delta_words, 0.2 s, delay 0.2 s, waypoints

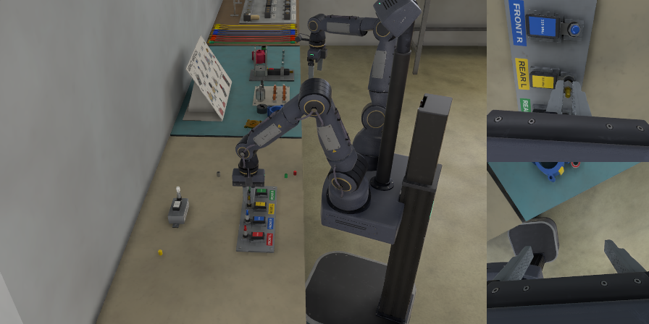R 290 931 2036, 0 100 0, 43 0 90, 110. L -13 1126 1402, -1 100 0, -100 -1 8, 12. Base. Camera 1177, -2 57 82, 100 3 0

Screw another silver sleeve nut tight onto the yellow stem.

R right 0 tipaway 0 L right 1 down 1 cw 54 close 3 B500500500
